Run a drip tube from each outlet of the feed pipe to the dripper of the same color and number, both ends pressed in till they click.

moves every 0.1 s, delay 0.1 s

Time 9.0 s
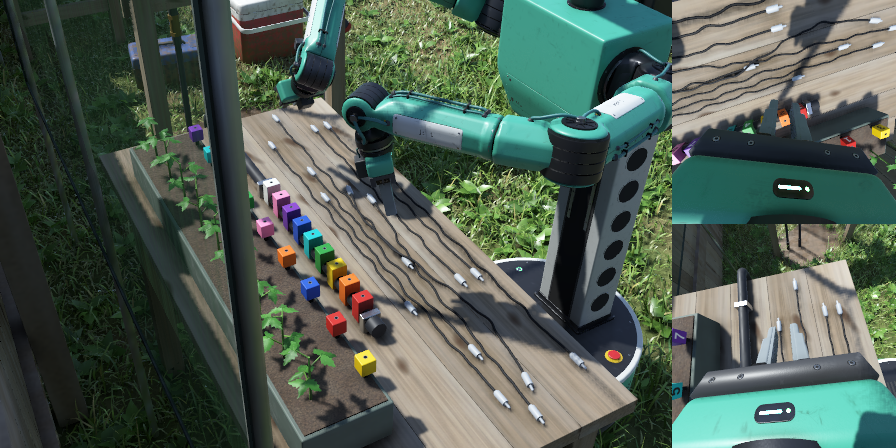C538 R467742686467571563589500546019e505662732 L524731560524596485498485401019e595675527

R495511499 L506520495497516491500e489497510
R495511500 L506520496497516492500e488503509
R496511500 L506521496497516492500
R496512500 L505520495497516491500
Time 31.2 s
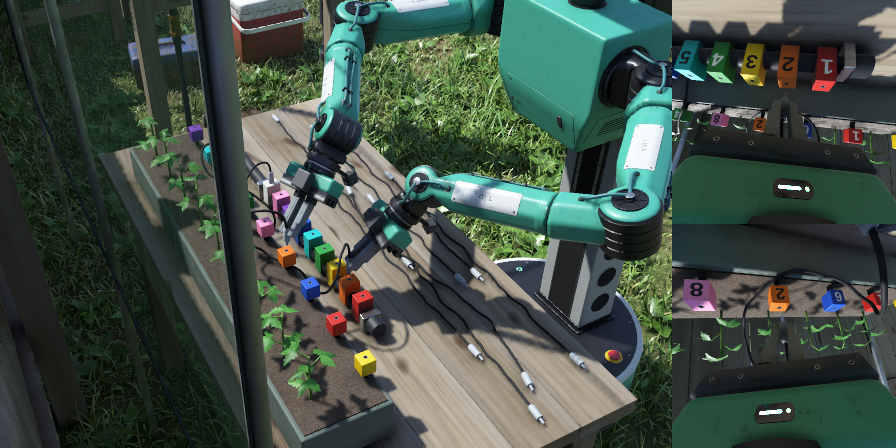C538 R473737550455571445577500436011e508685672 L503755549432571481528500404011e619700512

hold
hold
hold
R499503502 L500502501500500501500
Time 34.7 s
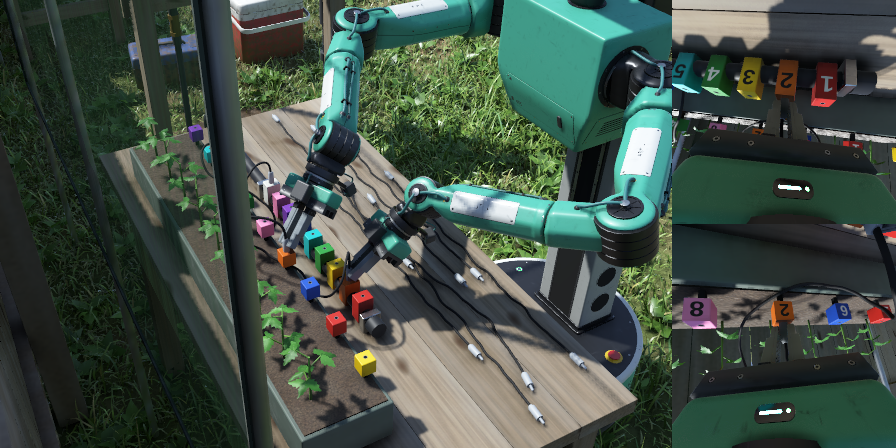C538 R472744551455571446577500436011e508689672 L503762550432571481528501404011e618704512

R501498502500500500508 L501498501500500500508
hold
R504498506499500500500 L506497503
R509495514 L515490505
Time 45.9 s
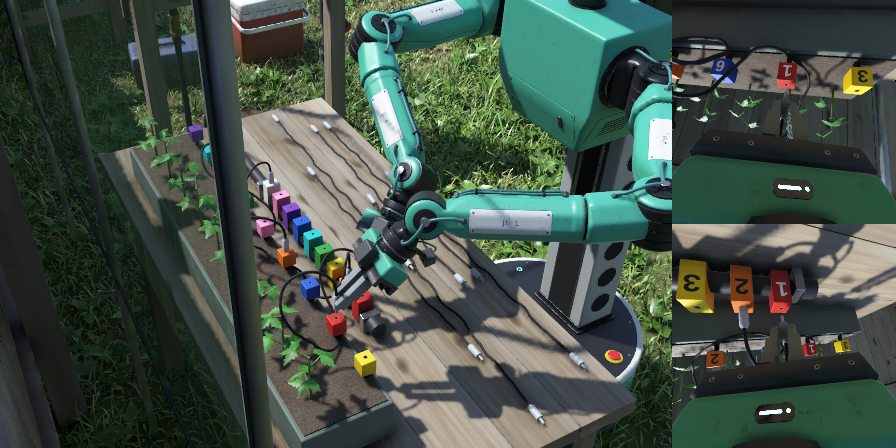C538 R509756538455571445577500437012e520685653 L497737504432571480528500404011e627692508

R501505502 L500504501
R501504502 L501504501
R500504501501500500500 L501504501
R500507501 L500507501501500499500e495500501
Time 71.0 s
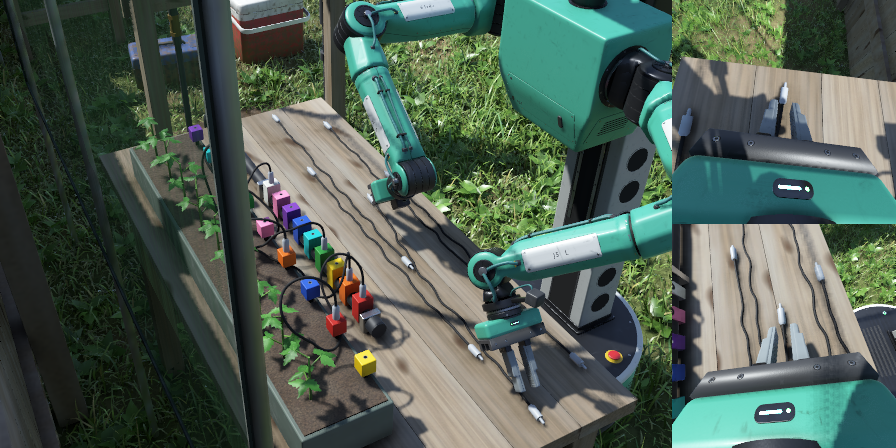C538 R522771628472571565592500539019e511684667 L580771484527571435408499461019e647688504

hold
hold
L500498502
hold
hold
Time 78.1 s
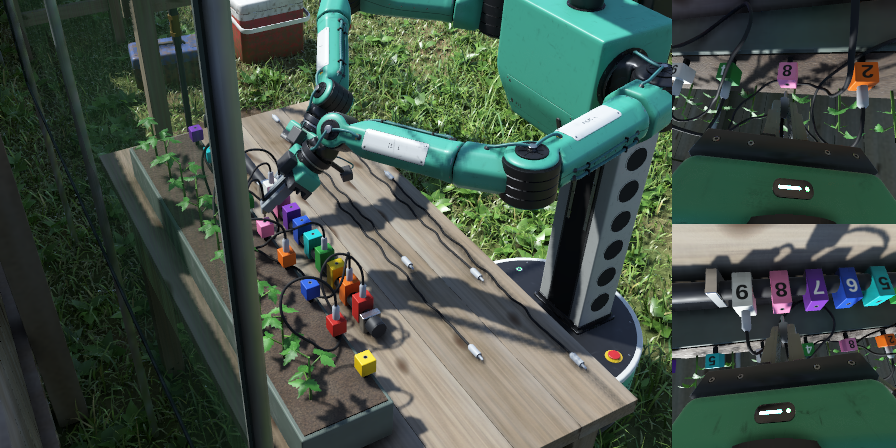C538 R465756623445571455563500423011e501690736 L461737574430571487518500402011e582694538

hold
hold
L501498500
R502500499 L501499500
R503503499499500500500 L501503501
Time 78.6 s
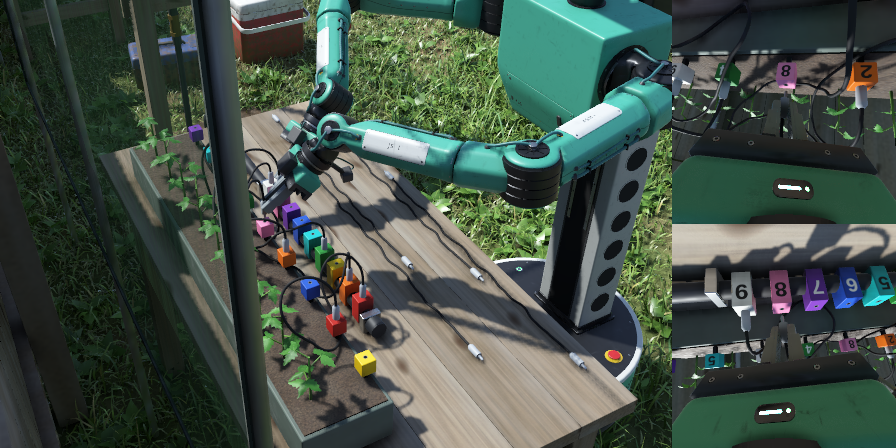C538 R465756623445571455563500423011e501689735 L461737574430571487518500402011e582693537

R502505500 L501505501
R501505501 L501505500
R501504500 L501505500
R501504500 L502505500501500500500
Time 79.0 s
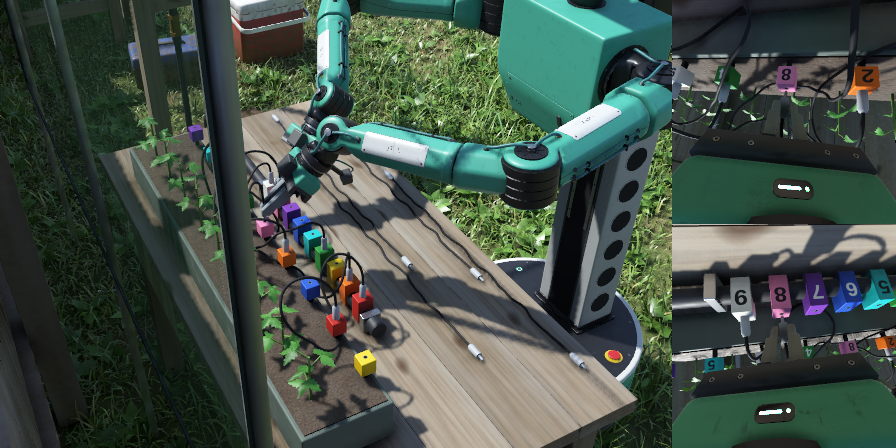C538 R465759623445571455563499423011e501691735 L460739574430571487518500402011e582695538

R501506499501500500500 L502506500
R501509500501501499500 L501509500500500498500
R501516500502500497500 L501516500500500497500
R500522499503500496500 L500523500501500495500
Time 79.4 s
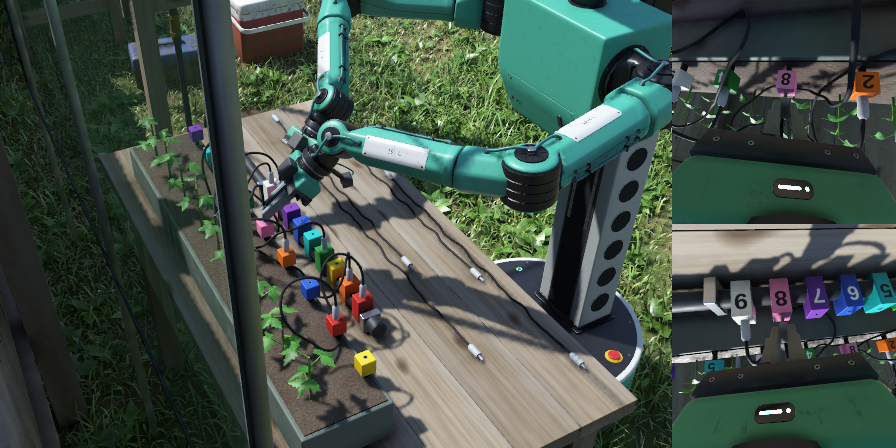C538 R466760623445570455563500422011e501692735 L460741574430570487518500402011e582696538

R500525499504500496500 L500525499502500494500
R500528499 L500528499
R500525499503500495500 L500529499
R500526499 L500529500502500493500
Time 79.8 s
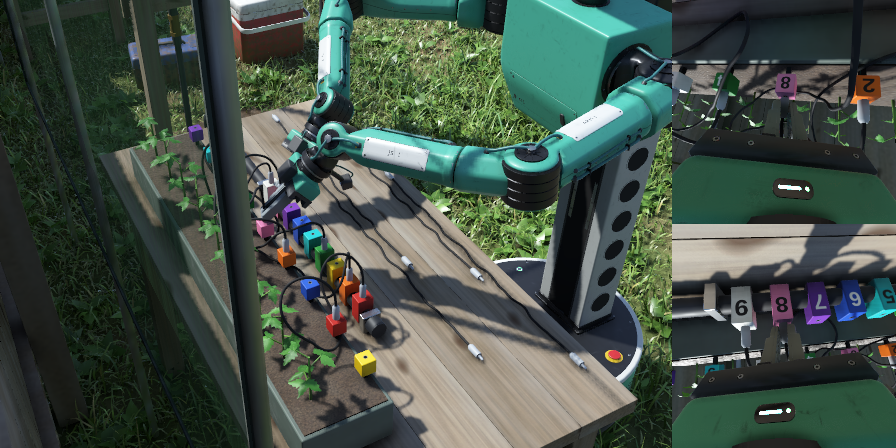C538 R465762623445571456563500422011e501694733 L460742574430570487518500402011e581697539

R500522500503500496500 L501522500501500494500
R501514500502500497500 L501514500501500496500e499500501
R501507500501500498500 L501507500500500498500e501497499
R501501500500499499500e501495500 L502500500500500499500e502496498
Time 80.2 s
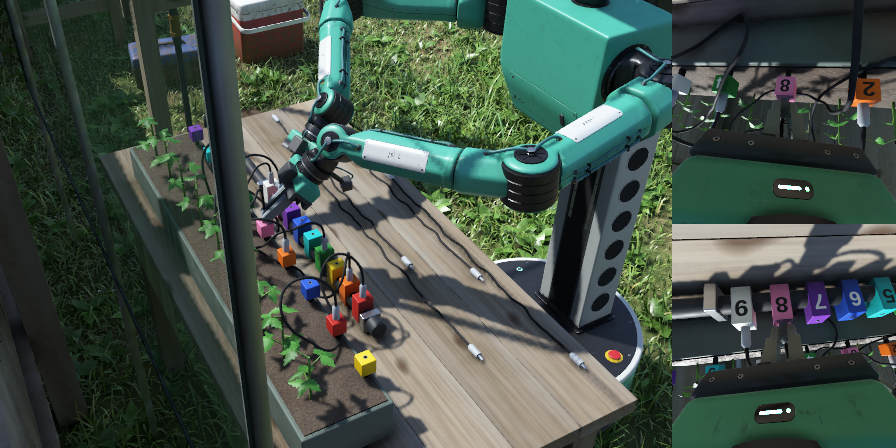C538 R465762623445571456563500422011e501694734 L460743574430571488518500402011e581697539

R502498500500499500500e500495500 L502497500500500500500
R502497500
hold
hold
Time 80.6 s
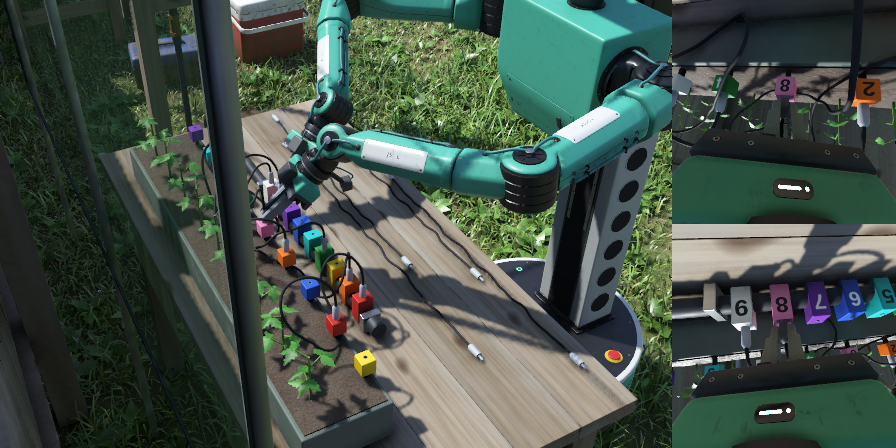C538 R465762623445571455563500423011e501693735 L460743574430571488518500402011e582696538

R502497500500500500510 L502497500500500500510
R502497500500500500508 L502497500500500500508
hold
hold
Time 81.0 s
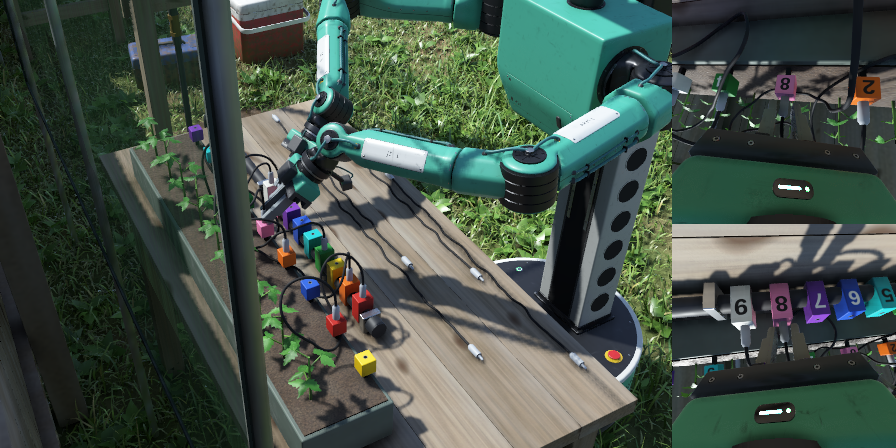C538 R466761623446571455563499423019e501692735 L460742574430571487518500402019e582696538

R504498503 L506499501
R512492509 L516496503
R519483515503499500500 L526492503499502498500
R522474518508495499500 L533490503497505493500
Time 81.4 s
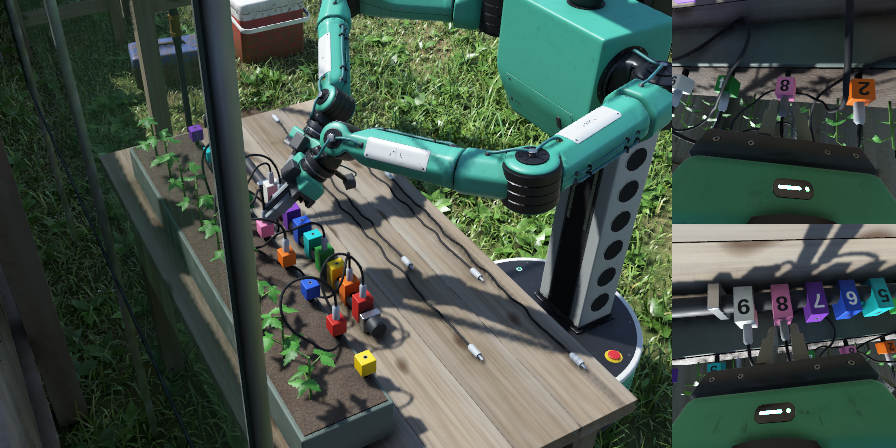C538 R468760624446571455563499422019e501692737 L463742574431571488518500402019e584696536

R521470518512492498500e504469510 L537489502495507489500e512482490
R518471518514491498500e505467506 L538490500494508487500e510480490
R516475517516490497500 L539492498494509486500e511482491
R515480514516490497500 L540494497494509485500
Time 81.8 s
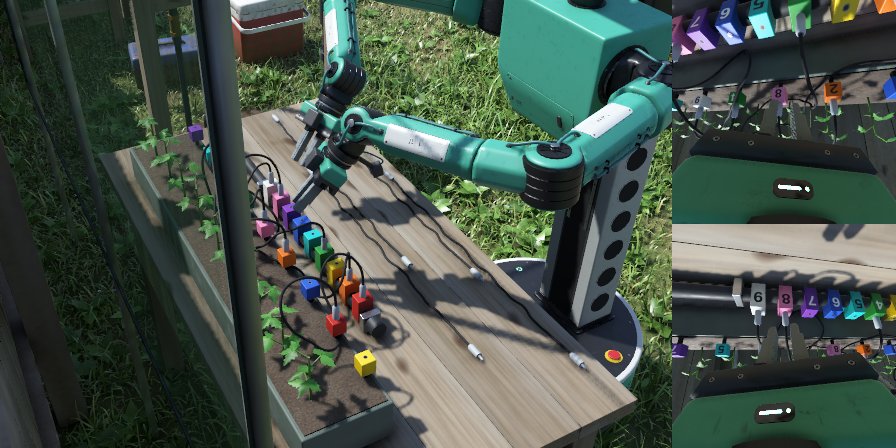C538 R476748632451579462571509430019e504680743 L479737575440579488508491401019e590688530

R513485513516490497500 L541495494493509485500
R511489512516490497500 L541497493493509486500
R509492511516490497500 L541498492494509486500
R509495511515491497500 L540500490494509485500
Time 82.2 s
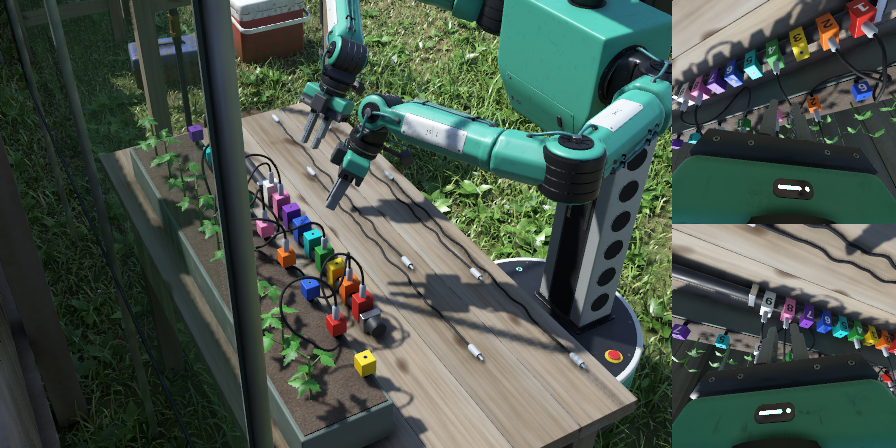C538 R482741638461588475581521446019e505670742 L496735572456589487491481402019e596682525

R508497511515491497500 L539501488494509485500e513488493
R507500511516490498500 L539502487493509485500
R506501510516490498500 L538503484493509485500
R506502509516490497500 L537505483494509485500
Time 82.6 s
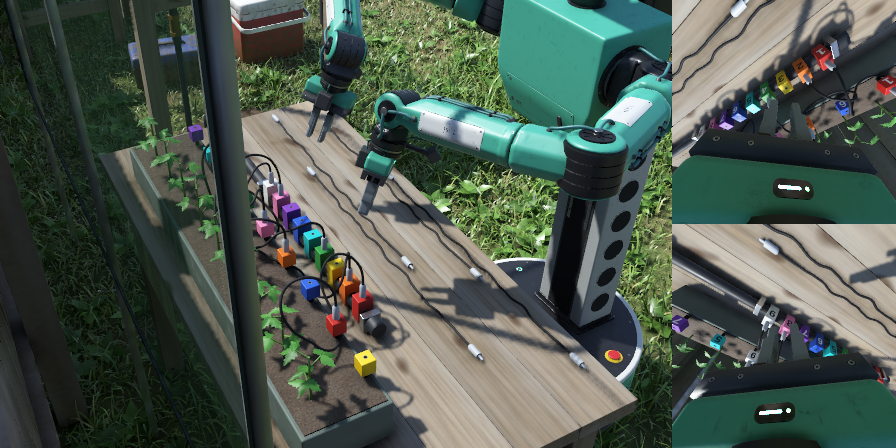C538 R485740643467594491589527464019e505666738 L513736567473595482473475407019e603677521

R505503509515491497500 L535505480494509486500
R505505508515491498500e498495481 L534507479493509486500
R504506508515490498500e499493479 L533508477493509485500
R503506508515490497500e499495478 L530509476494509485500
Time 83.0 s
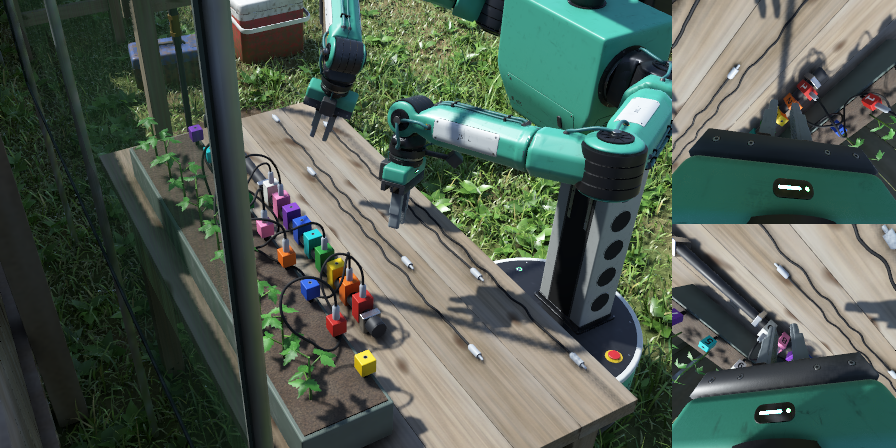C538 R487742647472596509594529485019e505663731 L528739558491596475455473415019e609676518

R502507508515491497500e498500478 L528510474494508486500
R501509507515491498500 L527511474493509486500
R501511507516490498500 L526513473493509486500e506500497
R501512507516490498500 L524515473494509486500
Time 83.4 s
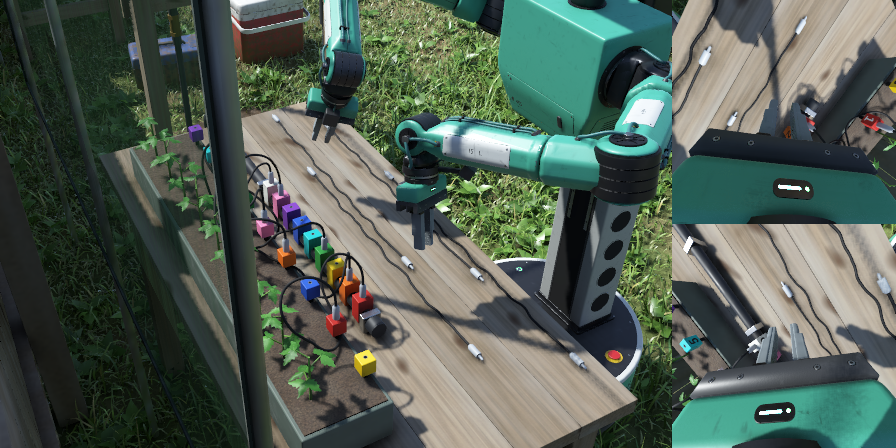C538 R488746650474593526597526506019e504662723 L540743546507593465438477425019e614676515

R500514507515490497500 L523516473494509486500
R499516507515490497500 L521519474493508486500
R498518507515490498500 L519521475493509487500
R498522507515490498500 L517523476493509487500
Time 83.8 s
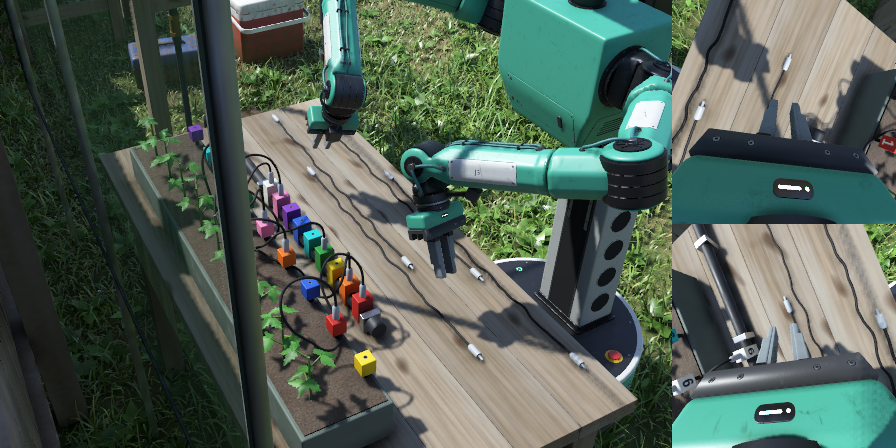C538 R487752653473586544595517526019e503664713 L550751534521586454425485436019e616678514

R498525508515491498500 L515526478493509486500e491508503
R497528508515491498500 L513529481493509486500e486510505
R497527508512492498500 L510527485494507489500e488512504
R497523507508494499500 L507524490497505493500e491513503
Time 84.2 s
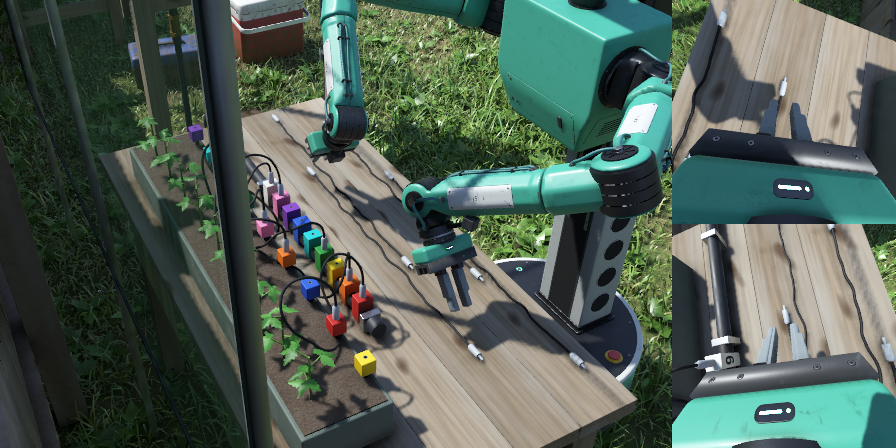C538 R486763656468575558590505543019e502671702 L556763523531575442414495449019e613682514

R499516505504497499500 L504516495498503496500e494510502
R500507502 L502506499e495506502
L501500501e498500501
R501499501
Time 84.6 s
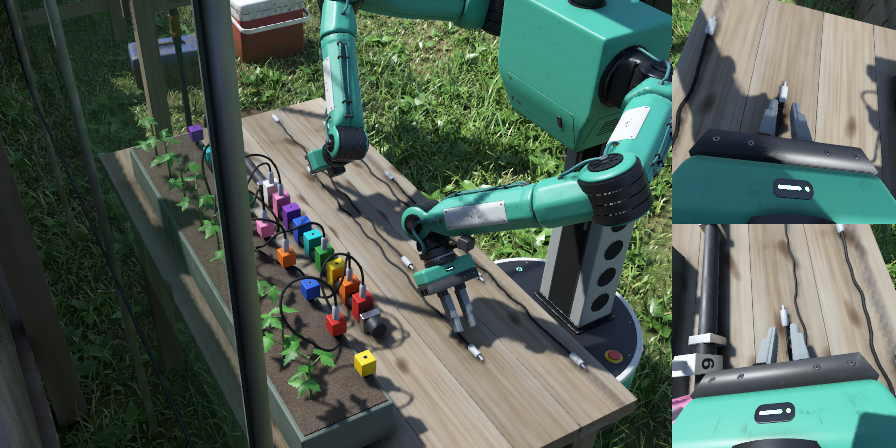C538 R485771658467571562588500548019e501675698 L558771520533570437412500453019e611685515

hold
hold
hold
R500500502 L500499502
hold
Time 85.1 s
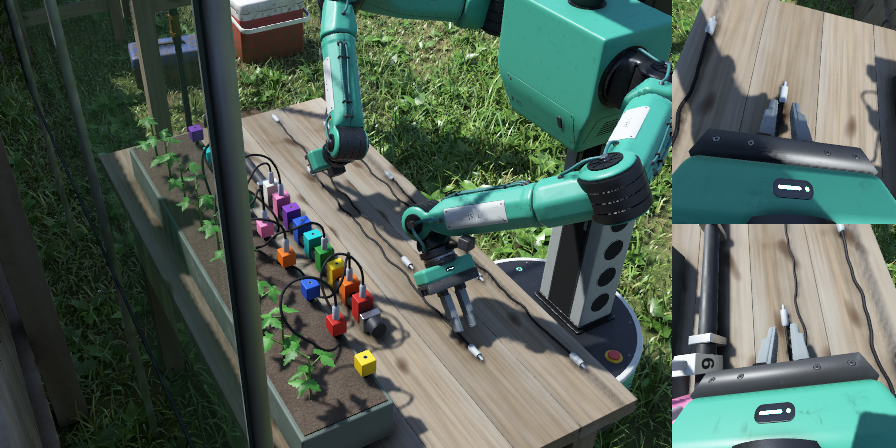C538 R485771658467571562588500548019e502676698 L558771520533571437412500453019e611685515

L500499502
hold
hold
R497503508 L505502493
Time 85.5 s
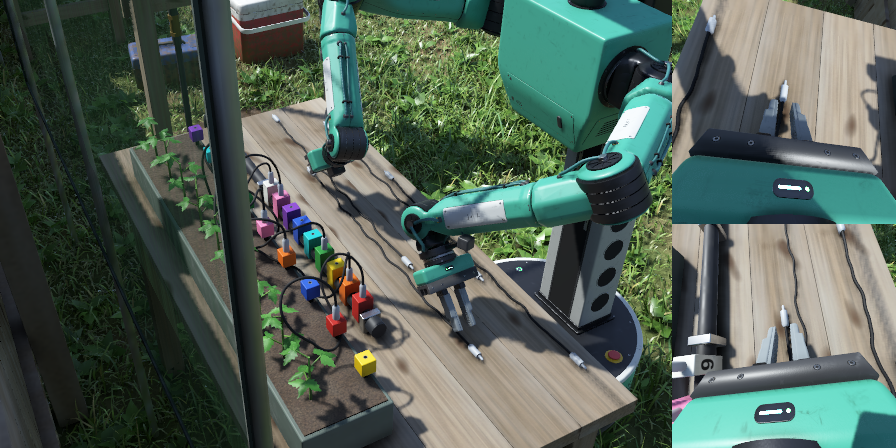C538 R485771658467571562588500548019e501676698 L558771521533571437412500453019e610685515

R493507515 L509505485
R493509517e496512513 L510508484
R494510514e496515513 L508509488
R495511510e497515508 L506510492
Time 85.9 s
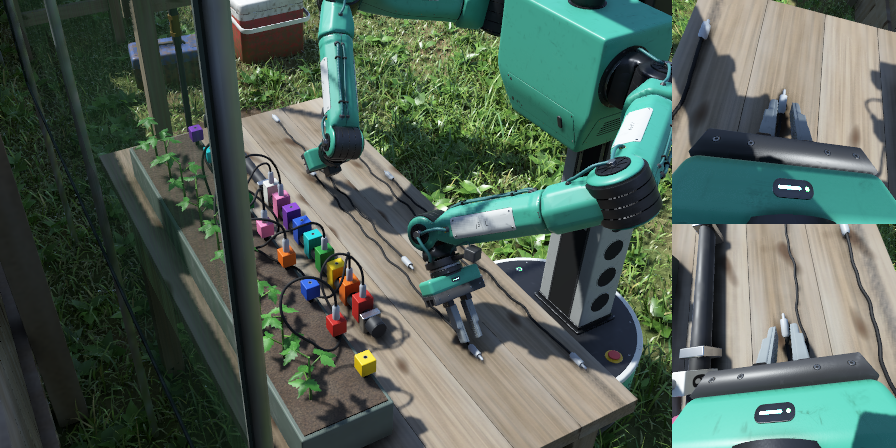C538 R482774664467571562588500548019e500678702 L561774515533571437412500453019e614686514

R497509505 L504509496
R500506503 L502507499
R501504501 L501505500
R501502500
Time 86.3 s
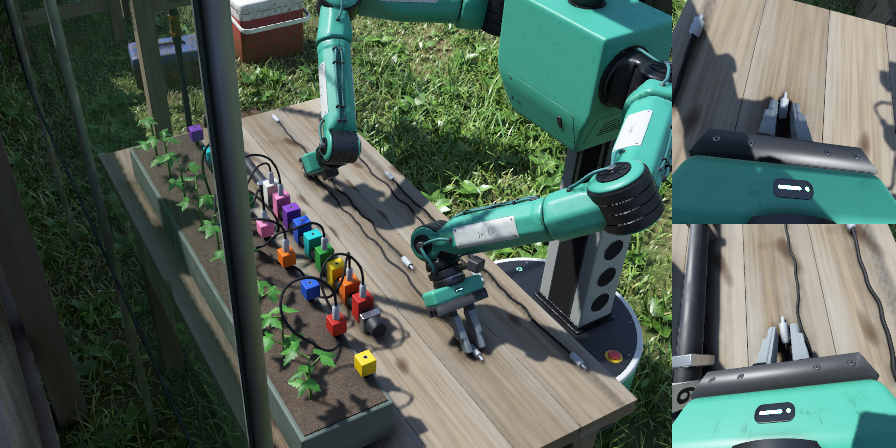C538 R481778666467571562588500547019e500682705 L562778513533571437412500453019e615688513

hold
hold
R501500501500501500481 L500499501500500500481
hold
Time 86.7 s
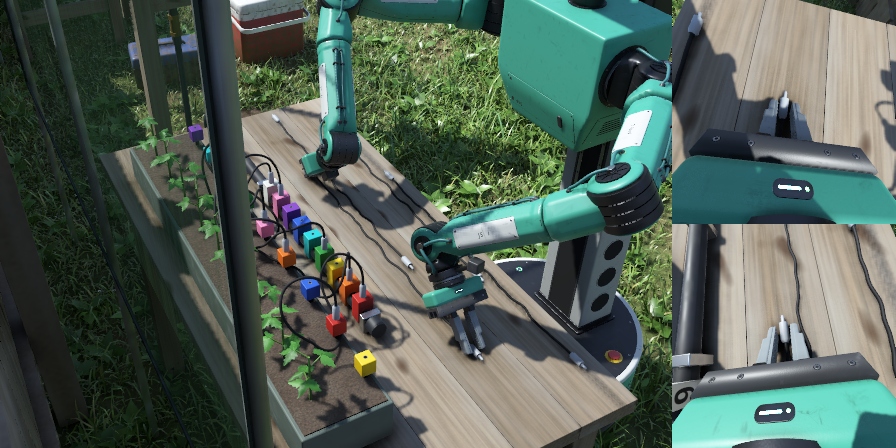C538 R481779666467571562588500547019e500682705 L562778513533571437412500453017e615689513

hold
hold
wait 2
R500490499 L500492500
R500479497499500501500 L500483499500500501500
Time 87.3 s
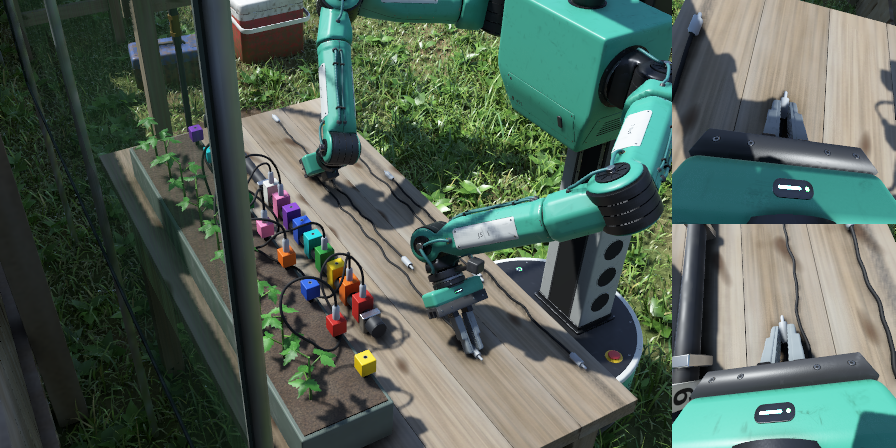C538 R481778666467571563588499547011e500683705 L562778513533571437412500453011e615689513

R501465492495503501500 L499472497502497505500
R503456485490506501500 L498465495504494510500
R502452478486508502500e504475510 L496463491505491513500e523483493
R502453474485509502500e505476505 L495464489505490514500
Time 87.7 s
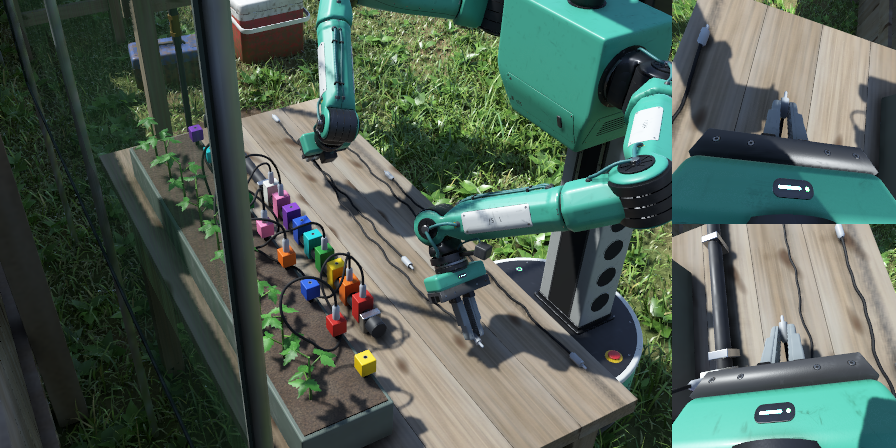C538 R482762660469577557591506541011e500675709 L561765511529577443415493448011e621684511

R500455470485509502500 L492465487506490514500
R499458469485509502500 L491466486506490514500
R499459467484509502500 L490467484506490514500
R499461465484509502500 L489466484505490515500
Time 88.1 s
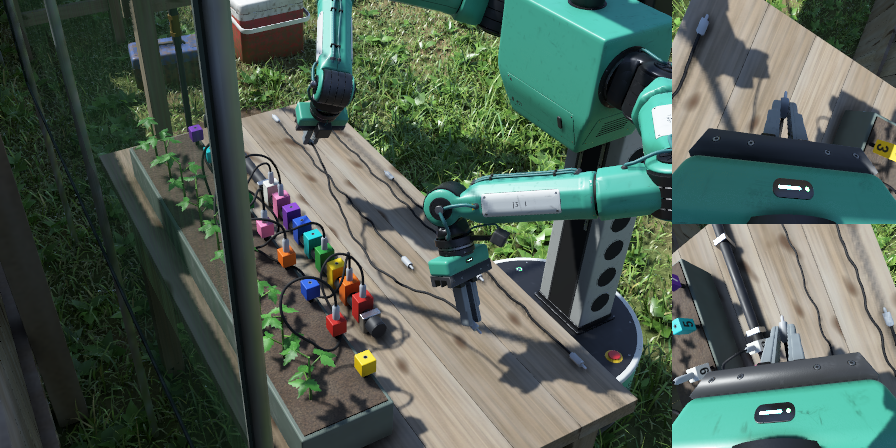C538 R481743647473587542595517525011e502666711 L556750505520587454427482434011e632678508

R498463462485509502500e504489488 L487467482505490515500
R496465460485509502500e505488485 L485468480505491515500
R496467458484509502500 L484469479506491514500
R497470458484509502500 L483470478506490514500e503494501
